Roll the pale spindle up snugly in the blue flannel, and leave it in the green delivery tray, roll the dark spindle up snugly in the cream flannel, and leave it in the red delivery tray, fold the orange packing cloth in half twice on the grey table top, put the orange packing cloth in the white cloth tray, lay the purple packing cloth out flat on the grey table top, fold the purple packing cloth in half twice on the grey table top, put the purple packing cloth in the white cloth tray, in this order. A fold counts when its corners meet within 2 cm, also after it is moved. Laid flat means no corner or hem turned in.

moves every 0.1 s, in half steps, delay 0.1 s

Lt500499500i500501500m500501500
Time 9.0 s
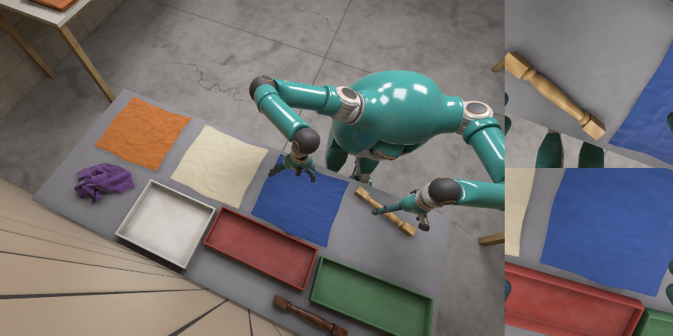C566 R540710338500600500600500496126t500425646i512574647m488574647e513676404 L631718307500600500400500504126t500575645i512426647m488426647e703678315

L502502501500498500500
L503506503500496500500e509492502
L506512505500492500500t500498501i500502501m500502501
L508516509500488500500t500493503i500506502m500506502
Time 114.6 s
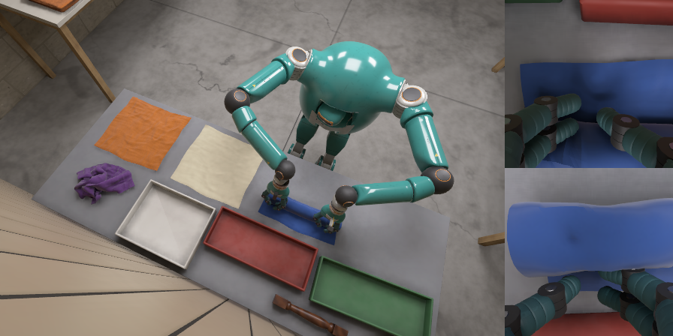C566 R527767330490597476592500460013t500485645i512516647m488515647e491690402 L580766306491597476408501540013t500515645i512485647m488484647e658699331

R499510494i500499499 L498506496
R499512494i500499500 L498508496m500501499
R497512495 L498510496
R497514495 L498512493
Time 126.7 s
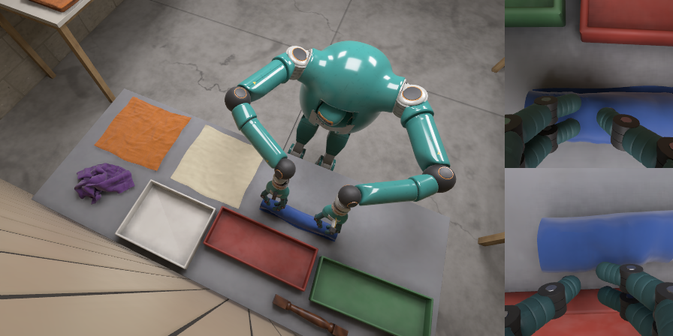C566 R525759327489597476592500460012t500485645i512514646m488515647e492687402 L579758303489597476408500540013t500515645i512485647m488486646e658695331

R498510496 L500510497
R500510497 L500510500500500497500
R500512500 L500512500
R502512501 L500510500500498500500
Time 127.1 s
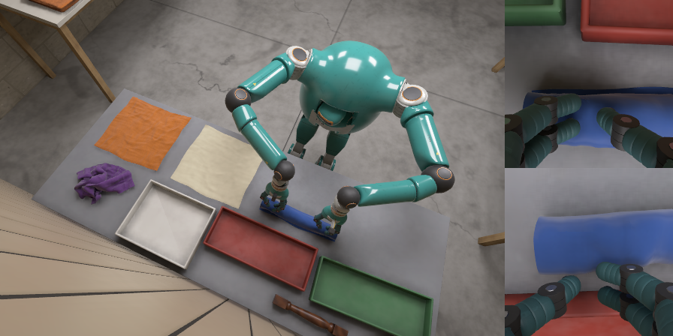C566 R525761326489597476592500460012t500485645i512514646m488515647e492688401 L579759303490597476408500540013t500515645i512485647m488486646e657696331

R502510501 L501512498
R501510498 L501510498
L500506500
R500502500
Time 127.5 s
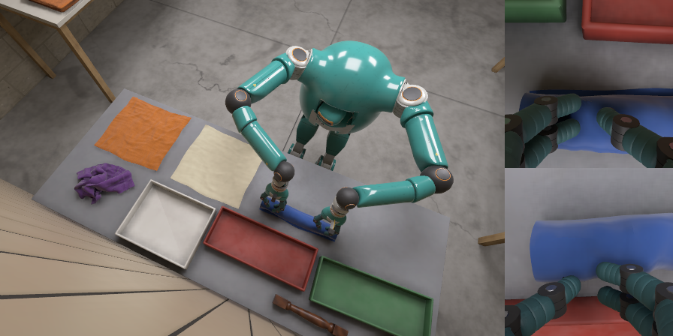C566 R525763327489597476592500460012t500485645i512514646m488515647e492690401 L579762303490597476408500539013t500515645i512485647m488486646e657697331

hold
R500500500500502500500
hold
R500500500
hold
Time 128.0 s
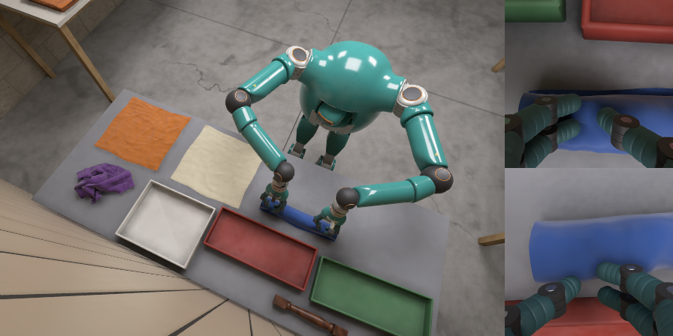C566 R525763327489597476591500460012t500485645i512514646m488515647e492690401 L579762303490597476408500539013t500515645i512485647m488485646e657698331

R500502500 L498502499
R498504499 L498504499
R498506499 L500506500
R501506498 L500506500
R501506498 L500506497
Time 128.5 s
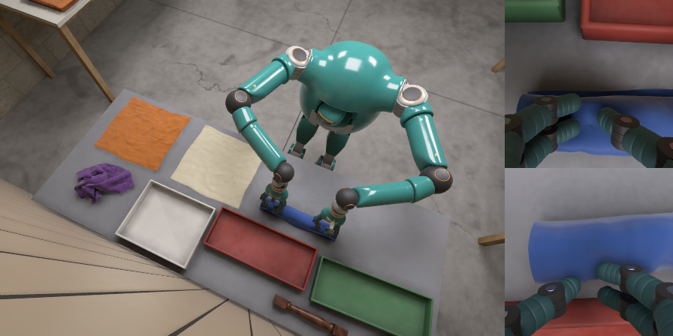C566 R525764326489597476591500459012t500485645i512514646m488515647e492690401 L579763303490597476408500539013t500515645i512485647m488486646e657698331

R498506499 L500506497
R498506499 Lm500500501
R498506499i500501501 Lm500499501
L500506500
Ri500502501
R497506500
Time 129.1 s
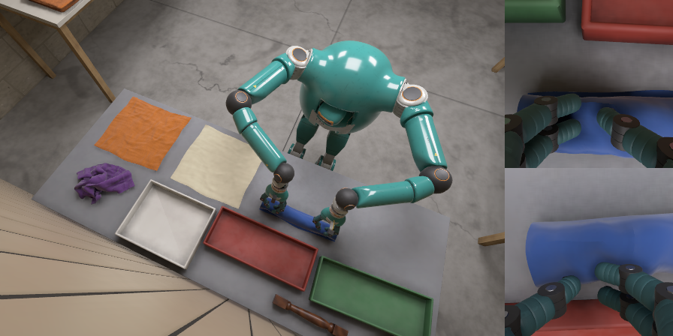C566 R525765326490597476591500460012t500484645i512513646m488515647e492691401 L579763302490597476408501539012t500515645i512485647m488486646e657698331

Ri500503502
hold
Ri500503502 Lm500498502
hold
R495506496i500504502 L497504497
R495506493 L495504493
R495504491i500504502 L495504491m500497501
R495504491 L496504492
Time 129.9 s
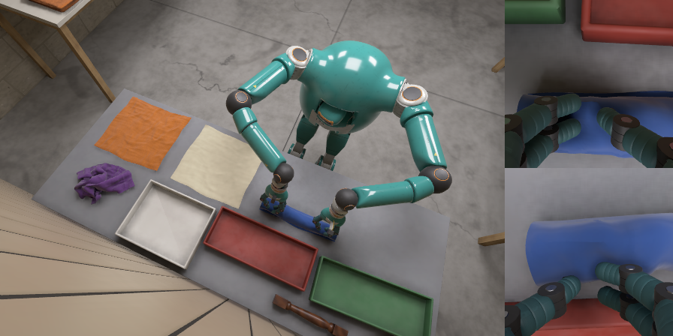C566 R525765326490597476591500460012t500484645i512513646m488515647e492691400 L578763302490597476408501539012t500515645i512485647m488486647e656698331

R495504491i500505502 L496504492
R495506491500500500500 L495504491
R496504492 L496504489
R496504492 L498504490
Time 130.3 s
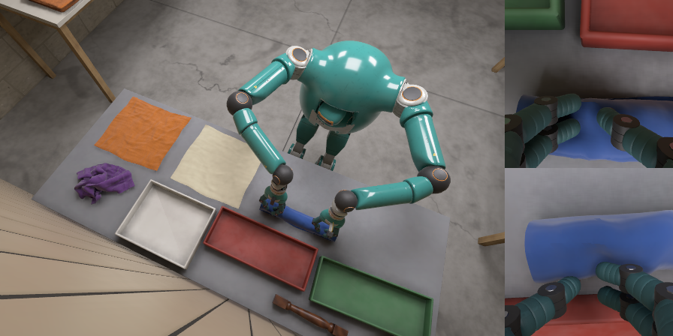C566 R524764324490597476591500460012t500484645i512514646m488515647e493691400 L578763301490597476408501539013t500515645i512485647m488486647e655698331

R496504492 L496504492
R496506492 L496504492
R496506492 L496504492
R496504492 L498504490
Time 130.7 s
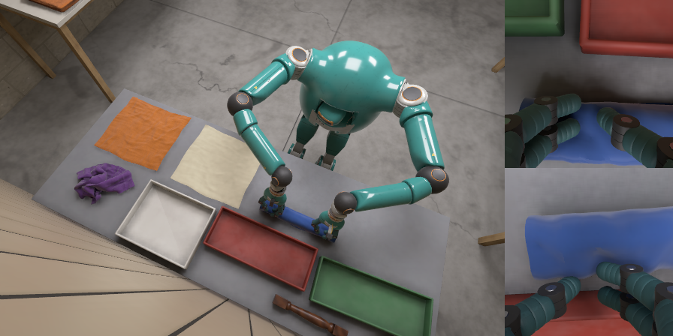C566 R523764322490597476591500460013t500484645i512514647m488515647e494692399 L577763299490597476408501539013t500515645i512485647m488485647e654699331

R496506492i500505502 L498504490
R496506492 L496504492
R496506492 L496506492
R496508492 L496506492
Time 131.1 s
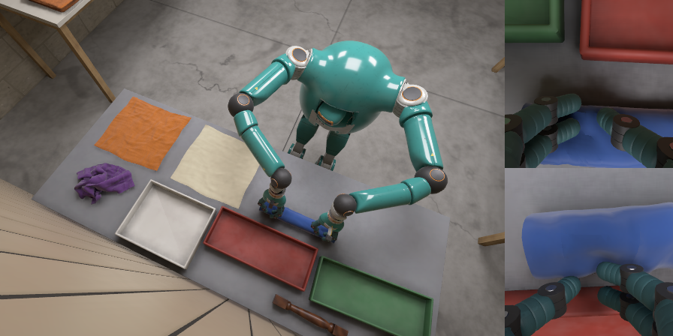C566 R522765321490597476592500460013t500484645i512515647m488515647e494692398 L576763297490597476408500540013t500515645i512485647m488485647e653699331

R498508493 L496506492
R498506493 L498508493
R498508493 L498508493
R498508493i500504501 L498508493
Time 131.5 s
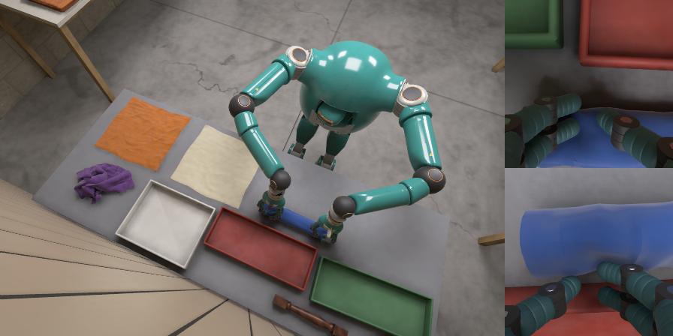C566 R522765319490597476591500460013t500484645i512515647m488515647e495693398 L576763296490597476408500540013t500515645i512485647m488485647e652699331

R498508496 L498508493
R498508496 L498508496
R498508496 L498508496
R499508494 L498508496m500499501
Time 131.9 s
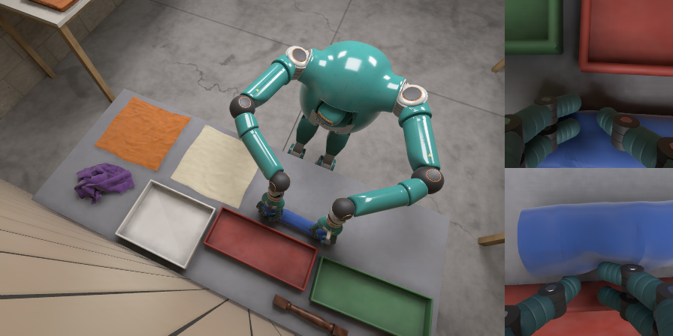C566 R521766318490597476591500460013t500484645i512515647m488515647e496693397 L575764294490597476408500539013t500515645i512485647m488485647e651700331

R499506494i500502501 L498508496
R498506496 L499506494
R498508496 L499506494
R498508493i500499500 L498506496m500501500
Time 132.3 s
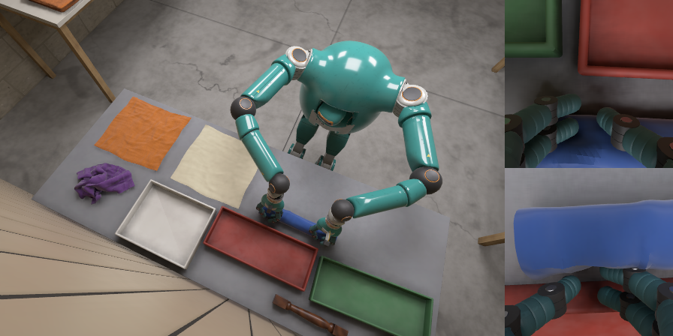C566 R521767317490597476591500460014t500484645i512517648m488515647e497694396 L575765293490597476408501540013t500515645i512485647m488484647e650700332

R498506496
Ri500498499 L498502499
hold
Ri500498499
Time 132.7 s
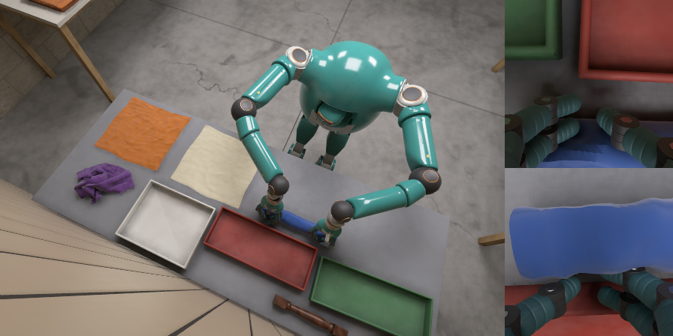C566 R520768316489597476591500460014t500484645i512516647m488515647e497695396 L574766293490597476408500539013t500515645i512485647m488485647e650701332

Lm500501499
R500498497 L500498500
R498494496i500498499 L498494499
R498488496i500499500 L497488497500502500500
R498484496t500498500i500501500m500501500 L497486497t500502500i500499500m500498500
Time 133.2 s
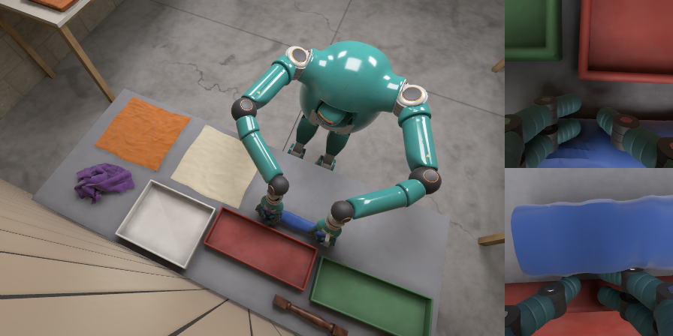C566 R520767316489597476591500460013t500484645i512515647m488515647e497695396 L574765292490597476408500539013t500515645i512485647m488486647e650701332

R498480496 L497484497
R500478497t500497500i500504500m500504500 L498484499499500502500t500504500i500496500m500496500
R500478500m500503500 L500484500i500497500
R502480501t500496500i500504500m500504500 L502482501t500504500i500496500m500496500
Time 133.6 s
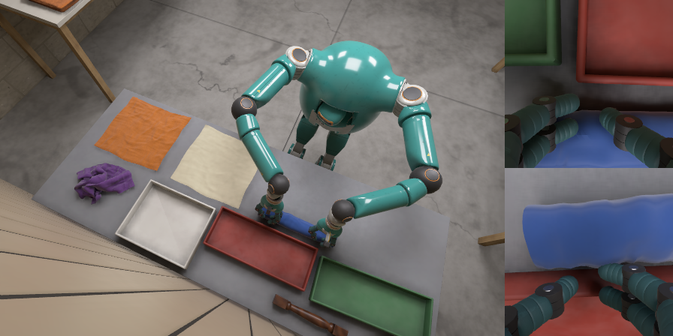C566 R520763315490597476591500460017t500482645i512517647m488517647e497693396 L574761292489596476409500540018t500518645i512483647m488483646e649699332

R500482503i500503500m500503500 L502482501i500497500m500497500
R500482503t500496500i500504500m500504500 L502482501t500503500i500496500m500496500
R502484504 L502484501
R503486505t500497500i500503500m500503500 L502486501t500503500i500497500m500497500
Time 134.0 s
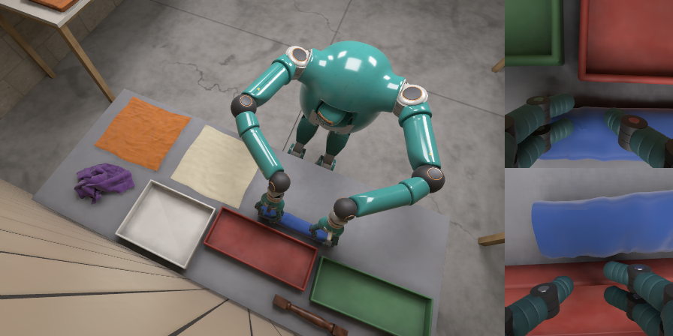C566 R520759315489597476591500460026t500478645i512521647m488521647e497691396 L574757292489596476409500540026t500522645i512479647m488479647e650697332

R503490505 L500490503t500502500
R502492504t500499500 L500492503
hold
hold
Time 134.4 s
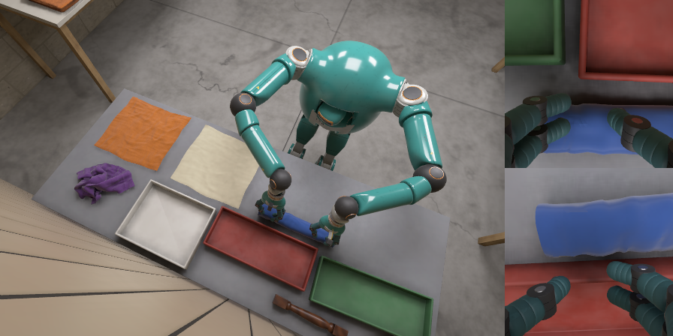C566 R521757316489597476591500460030t500476645i512523647m488523647e496690397 L574755293489596476409500540030t500524645i512477647m488477647e650696332

hold
hold
R502502501502494501500 L502500501502496501500
R502502501502488501500t500499500i500501500m500501500 L502500501502490501500t500501500i500499500m500499500
R502500501502484501500 L502502501503484503500
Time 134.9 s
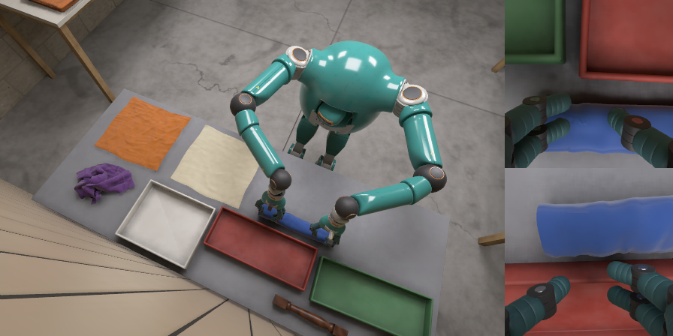C566 R521757317490597477593501462030t500476645i512523647m488523647e496690397 L574755293489597476408499538030t500524645i512477647m488477647e651696332

R500500503503480503500t500498500i500502500m500502500 L502502501503478503500t500502500i500498500m500498500
R503502503505474504500 L503502503505474504500
R505502504505470504500t500498500i500502500m500503500 L505500504505470504500t500502500i500497500m500498500
R505502504505468504500i500502500m500502500 L505502504505468504500i500498500
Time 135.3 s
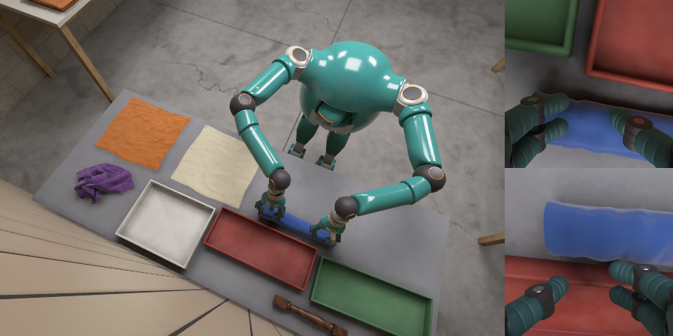C566 R521757317492597477598503478034t500474645i512525647m488525647e496690397 L575755293491597477403496522034t500526646i512475647m488475647e650696332

R503500503503468505500t500498500i500503500m500502500e500494500 L505502504505468504500t500502500i500498500m500498500
R503502503503468505500t500498500i500502500 L503502503505468504500t500502500m500498500
R505500504505468504500t500498500i500502500m500502500 L503500503505470504500t500503500i500498500m500497500
R505500504505470504500t500498500 L505500504505470504500t500502500m500498500
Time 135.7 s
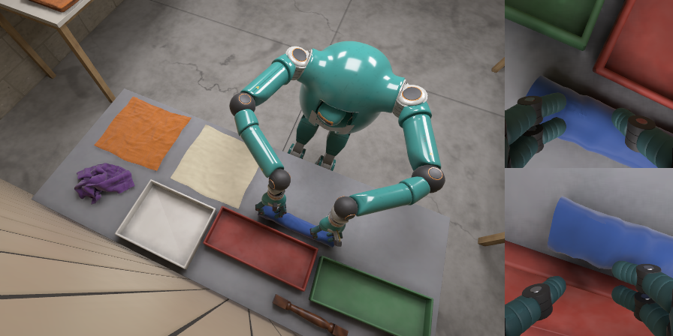C566 R522757318493597478600507499038t500472645i512527647m488527647e496690397 L576756294493597478400493501037t500528646i512473647m488473647e650697331

R505502504506470505500t500498500i500502500m500503500 L505502504505468504500t500502500i500497500m500498500
R505502504506468505500 L505502504505468504500
R503502503505468504500t500498500i500502500m500502500 L503502503505470504500t500502500i500498500m500498500
R503502503505470504500i500502500 L506502502505470504500
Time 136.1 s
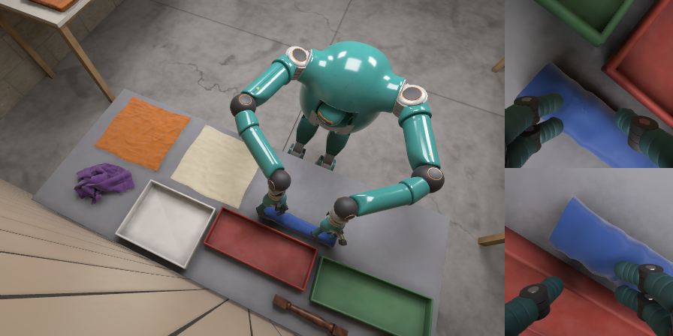C566 R523757319495598481596510526042t500470646i512529647m488530647e496690397 L577756295495598481404490475043t500530646i512470647m488471647e650697331

R505500504505470504500t500497500i500503500m500502500 L505502504505468504500t500502500i500498500m500497500
R505500504503468505500t500498500i500502500 L505500504506468505500m500498500
R505502504503468505500t500498500i500502500m500503500e503494500 L503500503506470505500t500502500i500497500m500498500
R506502502505468504500 L504502501505468504500t500502500
